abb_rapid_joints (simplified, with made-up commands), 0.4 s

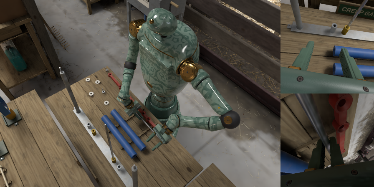R joints 17 4 -46 90 76 -96 -13, 292 78 75, -26 58 -78, -95 -2 30, 12. L joints 44 85 -83 135 3 -54 -72, 408 331 227, 78 -8 -62, -10 -100 0, 52. Torso joints 330. Base. Camera 779 697 1443, -36 -46 -81, -79 61 1
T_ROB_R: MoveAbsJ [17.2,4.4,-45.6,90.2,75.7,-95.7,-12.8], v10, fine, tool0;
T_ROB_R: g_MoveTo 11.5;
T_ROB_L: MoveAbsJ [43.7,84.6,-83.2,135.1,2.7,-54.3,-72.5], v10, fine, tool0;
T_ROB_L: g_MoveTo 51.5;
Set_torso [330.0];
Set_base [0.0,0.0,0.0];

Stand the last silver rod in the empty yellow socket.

T_ROB_R: MoveAbsJ [31.4,6.9,-50.9,103.6,87.0,-116.6,-0.6], v300, fine, tool0;
T_ROB_R: g_MoveTo 0.0;
T_ROB_L: MoveAbsJ [43.6,84.7,-83.2,135.2,2.7,-54.4,-72.5], v10, fine, tool0;
Set_base [-0.3,0.0,0.0];
